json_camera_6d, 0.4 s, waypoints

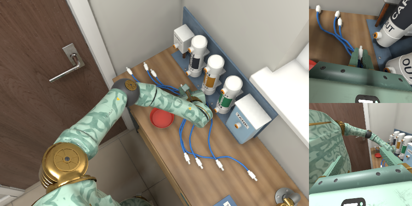R 145 350 644, -60 -69 40, 79 -59 17, 110. L 122 -57 1182, -19 -48 85, 96 -27 6, 14. Base. Camera 1103, -6 -39 -92
{"right": {"position": [0.145, 0.350, 0.644], "rotation": [-0.120, -0.422, -0.899, 0.788, -0.591, 0.173], "gripper": 0.110}, "left": {"position": [0.122, -0.057, 1.182], "rotation": [-0.202, -0.832, -0.517, 0.960, -0.271, 0.062], "gripper": 0.014}, "base": [0.000, 0.000, 0.000]}

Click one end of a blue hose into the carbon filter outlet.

{"right": {"position": [0.144, 0.350, 0.644], "rotation": [-0.121, -0.422, -0.899, 0.788, -0.592, 0.172], "gripper": 0.110}, "left": {"position": [-0.004, -0.105, 1.099], "rotation": [0.037, -0.851, -0.524, 0.990, 0.104, -0.099], "gripper": 0.000}, "base": [0.000, 0.000, 0.000]}
